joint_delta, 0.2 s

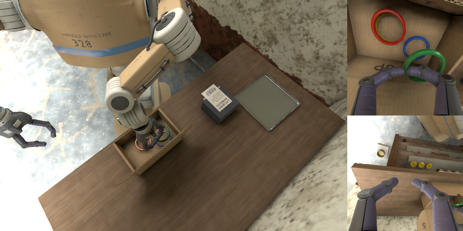R joints 124 40 -114 109 -60 15 31, 437 -217 971, 21 26 -94, -67 74 6, 26, tips 0 -21 146, 0 21 147. L joints 115 4 -123 82 -70 17 124, 468 176 901, 13 17 -98, -76 65 1, 1, tips 0 10 130, 0 -8 130. Torso joints 451. Base. Camera 633 250 1585, -36 0 -93, 9 100 -3

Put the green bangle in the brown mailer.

R500500500500500500500501t500500500i500500500 L445497486486529452504499t500495498i500507497 B500500500
